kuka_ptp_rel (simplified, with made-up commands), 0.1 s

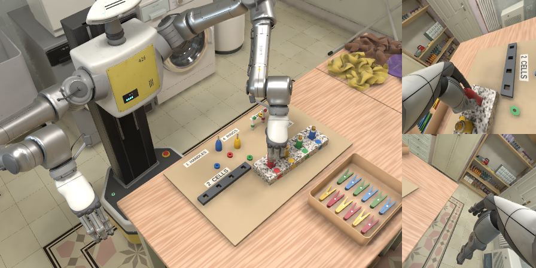R joints 47 96 -19 100 -95 81 -149, 553 -454 249, 0 1 -100, 99 -16 0, 104, tips 9 -10 133, 25 112 135, 7 113 135, -11 113 131. L joints 116 54 -121 104 110 -21 11, 696 115 108, 0 0 -100, -65 76 0, 12, tips 15 -30 134, 16 -69 136, 6 -47 80, -11 -44 71. Torso joints 619. Base. Camera 1128 -572 1076, -51 45 -73, 70 71 -6

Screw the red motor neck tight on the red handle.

R: PTP_REL {A1 -0.07, A2 -0.04, A3 -0.04, A4 0.05, A5 -0.07, A6 -0.07, A7 0.05}
L: PTP_REL {A1 -5.69, A2 0.70, A3 8.94, A4 -3.84, A5 5.57, A6 -7.41, A7 -14.04}
L: GRIP(0.0)
L: SET_thumb({thumb_x 0.5, thumb_y -6.6, thumb_z -1.4})
L: SET_index({index_x 1.0, index_y 4.5, index_z -2.0})
L: SET_middle({middle_x 0.2, middle_y 0.4, middle_z -1.7})
L: SET_ring({ring_x 0.0, ring_y 0.1, ring_z -1.6})
SET_torso({t1 0.9})
